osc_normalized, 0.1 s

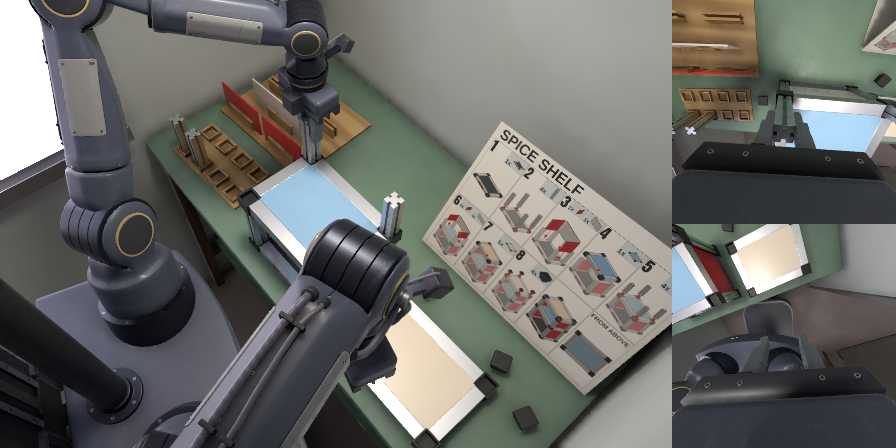R 303 -171 1144, 0 0 -100, 1 -100 0, 42. L 434 278 1027, 1 0 -100, 28 -96 0, 25. Base. Camera 211 -342 1746, 22 49 -85, 92 -40 0

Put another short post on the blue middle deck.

[0.000, 0.000, 0.000, 0.000, 0.000, 0.000, 0.23, -0.001, -0.001, -0.020, 0.000, 0.000, 0.000, 1.00, 0.000, 0.000, 0.000]
